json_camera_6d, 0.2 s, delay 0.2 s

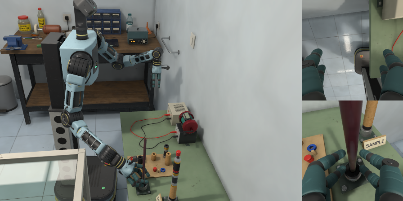R -33 387 1300, 78 60 19, -19 50 -84, 25, tips 19 -21 131, 19 21 131, -19 21 131, -19 -21 131. L 34 -135 1922, -5 85 52, 4 52 -85, 112, tips 19 66 131, 19 -66 131, -19 -66 131, -19 66 131. Base. Camera 1810, 5 -85 -52
{"right": {"position": [-0.033, 0.387, 1.300], "rotation": [0.601, -0.619, -0.505, -0.189, 0.504, -0.843], "gripper": 0.025, "thumb": [0.019, -0.021, 0.131], "index": [0.019, 0.021, 0.131], "middle": [-0.019, 0.021, 0.131], "ring": [-0.019, -0.021, 0.131]}, "left": {"position": [0.034, -0.135, 1.922], "rotation": [0.998, 0.026, 0.058, 0.036, 0.521, -0.853], "gripper": 0.112, "thumb": [0.019, 0.066, 0.131], "index": [0.019, -0.066, 0.131], "middle": [-0.019, -0.066, 0.131], "ring": [-0.019, 0.066, 0.131]}, "base": [0.000, 0.000, 0.000]}

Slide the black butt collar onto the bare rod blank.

{"right": {"position": [-0.033, 0.387, 1.300], "rotation": [0.602, -0.618, -0.505, -0.190, 0.504, -0.843], "gripper": 0.025, "thumb": [0.019, -0.020, 0.131], "index": [0.019, 0.020, 0.132], "middle": [-0.019, 0.013, 0.129], "ring": [-0.019, -0.013, 0.129]}, "left": {"position": [0.034, -0.134, 1.922], "rotation": [0.998, 0.025, 0.059, 0.037, 0.521, -0.853], "gripper": 0.112, "thumb": [0.019, 0.066, 0.131], "index": [0.019, -0.066, 0.131], "middle": [-0.019, -0.066, 0.131], "ring": [-0.019, 0.066, 0.131]}, "base": [0.000, 0.000, 0.000]}
